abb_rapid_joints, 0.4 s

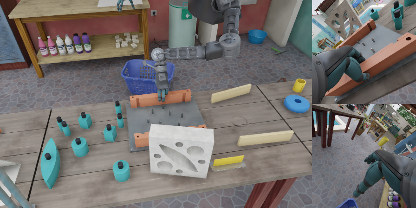R joints 10 139 -45 124 -35 10 157, 389 -514 1063, 0 0 -100, 100 0 0, 96, tips 15 -12 123, 21 106 124, 4 106 125, -13 107 122. L joints 62 55 -77 93 39 -95 112, 563 405 905, -1 1 -100, -30 -95 -1, 28, tips 15 -24 124, 23 -67 126, 6 -67 125, -10 -43 56. Torso joints 386. Base. Camera 1009 1282 1721, -32 -68 -66, -90 44 -2
T_ROB_R: MoveAbsJ [9.8,138.6,-44.7,123.9,-34.7,9.8,156.6], vmax, fine, tool0;
T_ROB_R: g_MoveTo 96.0;
T_ROB_R: Set_thumb [14.9,-12.0,123.1];
T_ROB_R: Set_index [21.1,105.6,124.2];
T_ROB_R: Set_middle [3.9,106.3,125.3];
T_ROB_R: Set_ring [-12.6,106.7,121.6];
T_ROB_L: MoveAbsJ [61.9,54.9,-77.2,93.2,38.7,-95.2,111.5], vmax, fine, tool0;
T_ROB_L: g_MoveTo 27.9;
T_ROB_L: Set_thumb [15.0,-24.5,124.1];
T_ROB_L: Set_index [23.4,-67.2,125.8];
T_ROB_L: Set_middle [5.9,-67.5,125.1];
T_ROB_L: Set_ring [-10.0,-42.8,55.8];
Set_torso [386.4];
Set_base [0.0,0.0,0.0];

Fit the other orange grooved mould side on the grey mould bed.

T_ROB_L: MoveAbsJ [61.8,54.9,-77.1,93.4,38.7,-95.3,111.6], vmax, fine, tool0;
T_ROB_L: g_MoveTo 32.2;
T_ROB_L: Set_thumb [14.8,-20.7,124.2];
T_ROB_L: Set_index [23.4,-70.8,125.8];
T_ROB_L: Set_middle [6.0,-70.6,125.2];
T_ROB_L: Set_ring [-9.9,-42.0,56.3];
Set_base [0.0,-0.1,0.0];
